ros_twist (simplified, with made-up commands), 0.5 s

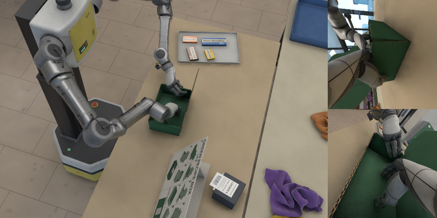R 576 -51 18, 6 1 -100, 18 98 2, 71, tips 11 5 134, 25 92 135, 7 93 135, -11 95 131. L 591 115 50, 78 5 -62, -12 99 -7, 5, tips 18 -43 132, 24 -64 133, 6 -65 134, -12 -66 131. Base. Camera 905 -1063 1713, -19 52 -83, 94 35 1

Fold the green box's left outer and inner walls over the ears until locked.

right_twist: {linear: {x: 0.000, y: 0.000, z: -0.002}, angular: {x: 0.00, y: 0.00, z: 0.00}}
right_gripper: {position: 0.068}
right_thumb: {thumb_x: 0.000, thumb_y: 0.000, thumb_z: 0.000}
right_index: {index_x: 0.000, index_y: 0.000, index_z: 0.000}
right_middle: {middle_x: 0.000, middle_y: 0.000, middle_z: 0.000}
right_ring: {ring_x: 0.000, ring_y: 0.000, ring_z: 0.000}
left_twist: {linear: {x: 0.000, y: -0.002, z: -0.031}, angular: {x: 0.00, y: 0.00, z: 0.00}}
left_gripper: {position: 0.000}
left_thumb: {thumb_x: 0.004, thumb_y: 0.009, thumb_z: 0.006}
left_index: {index_x: -0.001, index_y: -0.001, index_z: 0.001}
left_middle: {middle_x: 0.000, middle_y: -0.001, middle_z: 0.002}
left_ring: {ring_x: 0.001, ring_y: -0.007, ring_z: 0.004}
cmd_vel: {linear: {x: 0.000, y: 0.000}, angular: {z: 0.000}}
